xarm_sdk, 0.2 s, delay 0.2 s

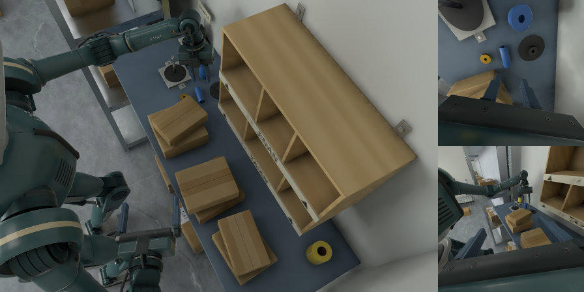R 290 -222 289, 36 90 -23, 93 -33 16, 110. L 593 185 115, 2 -28 -96, 85 -49 16, 40. Base. Camera 322 -483 1053, 21 39 -90, 90 -43 2
right.set_servo_cartesian([290.1, -222.4, 289.1, 145.2, -73.7, 104.2])
right.set_gripper_position(850)
left.set_servo_cartesian([593.3, 185.3, 115.1, 170.5, 13.1, 57.8])
left.set_gripper_position(309)
base.move(0.0, 0.0, 0.0)

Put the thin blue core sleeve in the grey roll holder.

left.set_servo_cartesian([593.6, 214.5, 84.8, 175.7, 21.0, 73.3])
